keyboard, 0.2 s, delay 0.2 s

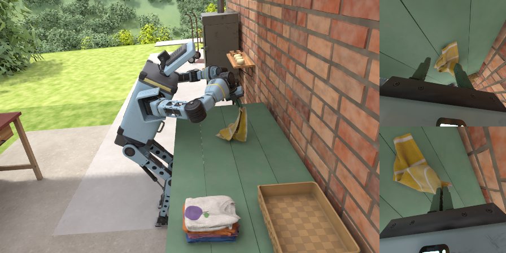R 248 681 1576, 39 92 11, 89 -34 -29, 4. L 208 771 1952, 9 84 -54, 79 -39 -48, 58. Base. Camera 1717, -4 45 89, 100 9 0

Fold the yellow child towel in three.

R> d8 f23 s13 i2 e2 j2 x4 L> d8 f5 s9 i5 e5 l2 x5
